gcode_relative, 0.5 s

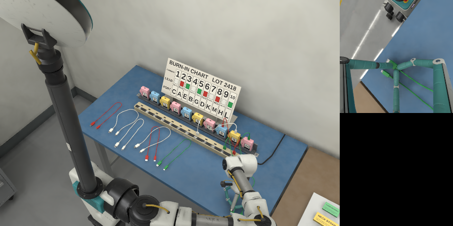R 422 -381 776, -33 -6 -94, 93 16 -34, 10, tips 0 -17 168, 8 5 168, -8 4 168. Base. Camera -284 -604 2300, 51 41 -75, 59 -81 -4

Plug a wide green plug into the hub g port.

G91 G1 X10.5 Y1.9 Z36.5 A0.0 B0.0 C0.0 S3.4
M100 (thumb) 0.0 8.4 0.0
